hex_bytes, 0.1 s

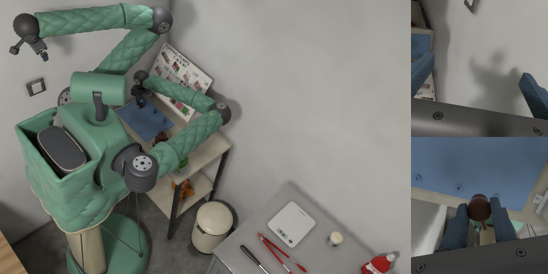R -157 1540 1489, 0 100 1, 95 0 -32, 28. L -550 964 1193, -19 83 53, -68 -50 54, 110. Base. Camera 1713, 11 76 64, 99 -15 0

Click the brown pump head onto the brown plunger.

76F9097DC7FE7FD8ACD55800800800800800800000800800800
